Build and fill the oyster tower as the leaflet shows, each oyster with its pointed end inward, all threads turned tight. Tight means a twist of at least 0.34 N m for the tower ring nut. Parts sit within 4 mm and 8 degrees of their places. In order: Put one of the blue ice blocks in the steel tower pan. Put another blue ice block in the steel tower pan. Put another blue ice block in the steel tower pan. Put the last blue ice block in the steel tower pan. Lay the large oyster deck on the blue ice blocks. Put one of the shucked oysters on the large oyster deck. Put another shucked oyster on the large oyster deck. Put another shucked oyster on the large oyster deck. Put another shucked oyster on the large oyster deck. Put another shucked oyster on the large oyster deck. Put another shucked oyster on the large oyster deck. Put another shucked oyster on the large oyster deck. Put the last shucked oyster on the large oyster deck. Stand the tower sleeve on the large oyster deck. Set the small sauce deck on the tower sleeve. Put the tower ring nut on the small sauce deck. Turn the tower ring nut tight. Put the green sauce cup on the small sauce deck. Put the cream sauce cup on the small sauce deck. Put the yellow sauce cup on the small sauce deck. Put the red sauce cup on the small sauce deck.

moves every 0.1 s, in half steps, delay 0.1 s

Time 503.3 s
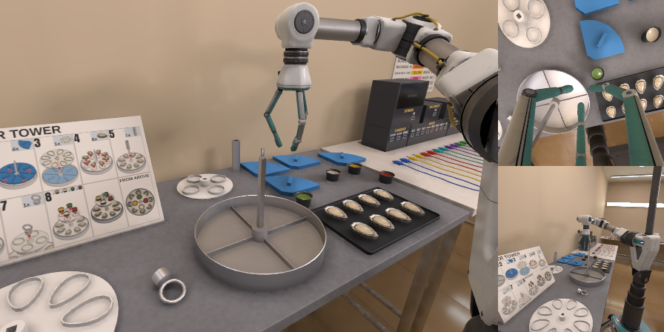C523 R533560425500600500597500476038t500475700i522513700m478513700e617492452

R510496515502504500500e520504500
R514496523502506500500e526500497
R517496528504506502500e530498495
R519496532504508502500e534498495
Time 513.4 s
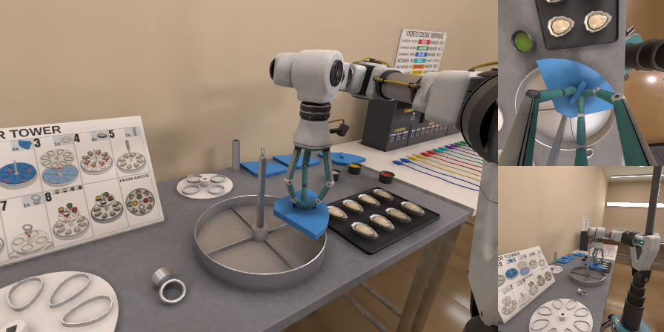C523 R537586383500600500485500401006t500482699i504503699m496503699e586521454

R494522484500512500500
hold
hold
hold
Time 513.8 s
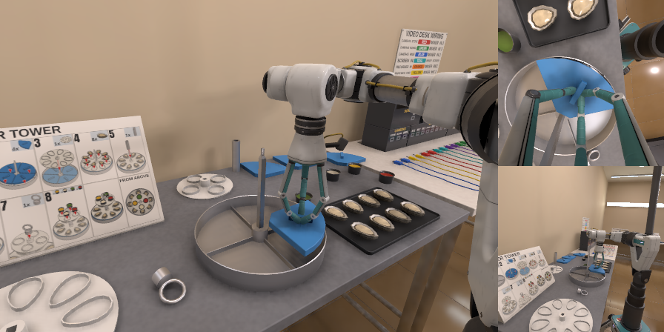C523 R535590380501600500478500402006t500482699i504503699m496503699e584522453

hold
R497510494500502500500
R495526492500506500500
R495544492
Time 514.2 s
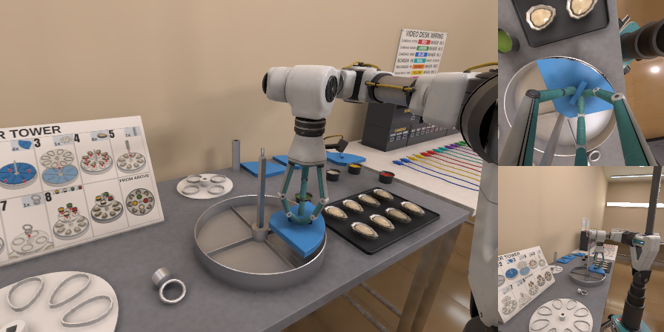C523 R535592380500600500477500403006t500482699i504503699m496503699e583523453

R497554494
R500552496
R502546496t500513496i485491493m515491493
R500528498t500504499i495497498m505497498
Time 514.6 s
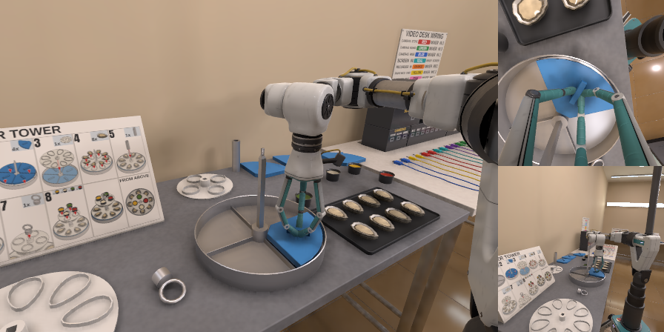C523 R535600380501600500475500403006t500482699i504503699m496503699e583527453

Rt500499500i501500500m499500500
R500504498t500499500i501500500m499500500
Rt500498500i501501500m498501500
Rt500498500i502501500m498501500
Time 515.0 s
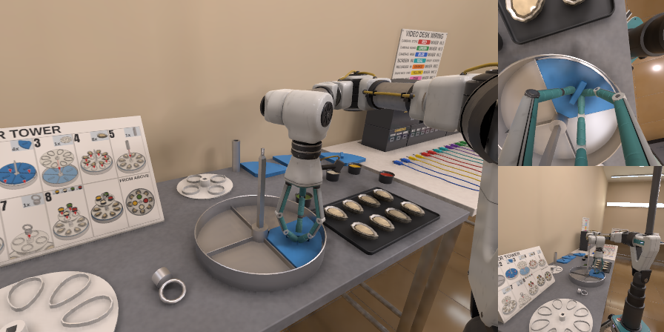C523 R535602380501600500475500403010t500480699i506504699m495504699e583528453

Rt500494500i506503500m493504500
Rt500489500i516509500m483509500
Rt500488500i518510500m481510500
Rt500491500i516508500m484508500
Rt500499501i507503501m494503501
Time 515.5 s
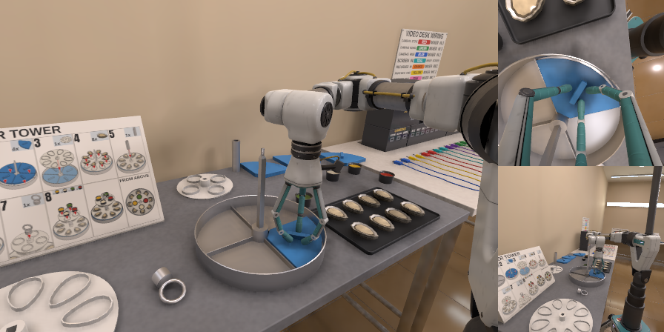C523 R534602380500600500475500403041t500468699i521513699m479513698e583528453

Rt500504501i499499501m501499501
Rt500509500m502499501
Rt500506499i496498500m504498500
Rt500505500m503498500
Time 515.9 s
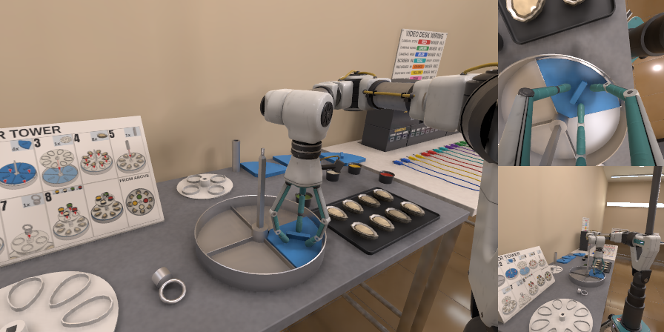C523 R534602380500600500475500403041t500473699i523513699m476513699e583528453

Rt500505499i491495498m508495498
R502502498500500500500t500512497i484491495m516491495
R502498498t500514496i482490494m518490494
R502482496t500506498i492496498m508496498
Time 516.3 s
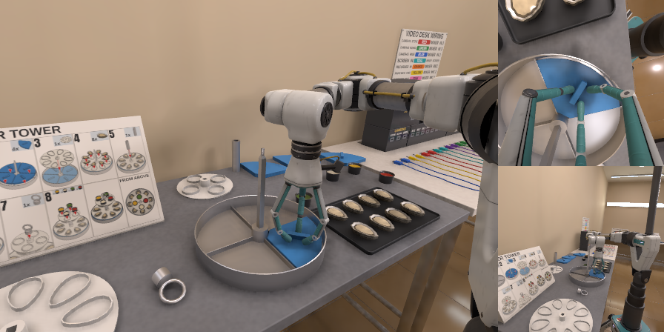C523 R535602380500600500475500403016t500482698i511506696m489506696e583528453

R502466500500498500500t500497501i507504503m493504503
R506456518500492500500t500492502i515507504m486507504
R512452543500484500500t500491503i515507504m486507504
R520456580500472500500t500495501i508504502m492504502
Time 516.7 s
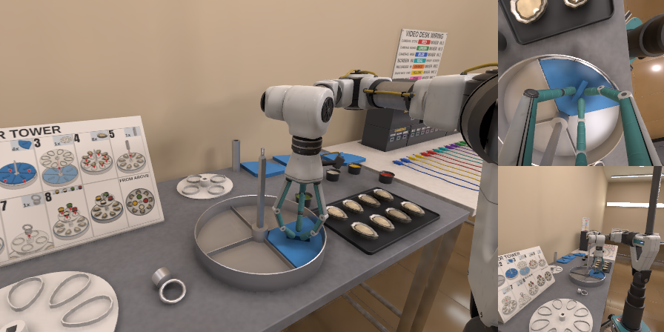C523 R535598381500600500477500403029t500477699i517510699m483511698e586526454

R525458614500462500500e637474518
R524460638500452500500
R523464652500446500500
R516468661500440500500
